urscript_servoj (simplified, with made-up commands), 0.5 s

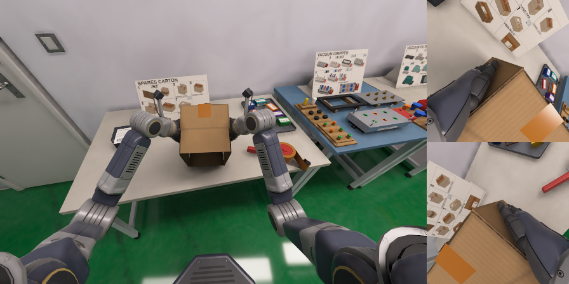R joints 6 37 -19 95 26 -86 105, 592 -30 1000, 32 88 -36, 55 -48 -68, 29, tips 55 104 75, 27 144 97, 4 153 102, -18 145 98, -40 124 84. L joints 27 47 -48 94 41 -77 116, 594 41 998, 30 -88 -36, -56 -47 68, 30, tips 55 -104 74, 27 -143 97, 5 -154 102, -17 -145 97, -40 -123 85. Torso joints 564. Base. Head -3 47. Camera 114 -4 1425, 68 -4 -73, -5 -100 0
right: servoj([0.0963, 0.6518, -0.3238, 1.6647, 0.4552, -1.4928, 1.8308])
right: rq_move(177)
right: set_thumb([0.055, 0.104, 0.075])
right: set_index([0.027, 0.144, 0.097])
right: set_middle([0.004, 0.153, 0.102])
right: set_ring([-0.018, 0.145, 0.098])
right: set_little([-0.040, 0.124, 0.084])
left: servoj([0.4747, 0.8143, -0.8420, 1.6479, 0.7173, -1.3394, 2.0185])
left: rq_move(177)
left: set_thumb([0.055, -0.104, 0.074])
left: set_index([0.027, -0.143, 0.097])
left: set_middle([0.005, -0.154, 0.102])
left: set_ring([-0.017, -0.145, 0.097])
left: set_little([-0.040, -0.123, 0.085])
set_torso([0.564])
set_base([0.000, 0.000, 0.0000])
set_head([-0.0523, 0.8196])

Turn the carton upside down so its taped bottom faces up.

right: servoj([0.1306, 0.3649, -0.3670, 1.8278, 0.3444, -1.0583, 1.6281])
right: rq_move(175)
right: set_thumb([0.056, 0.103, 0.075])
right: set_ring([-0.018, 0.144, 0.098])
right: set_little([-0.040, 0.125, 0.084])
left: servoj([0.6108, 0.5228, -0.9652, 1.8227, 0.4317, -0.9635, 1.8539])
left: set_thumb([0.056, -0.104, 0.074])
left: set_index([0.026, -0.143, 0.097])
left: set_middle([0.005, -0.153, 0.102])
left: set_ring([-0.018, -0.144, 0.097])
set_base([0.000, 0.000, 0.0001])
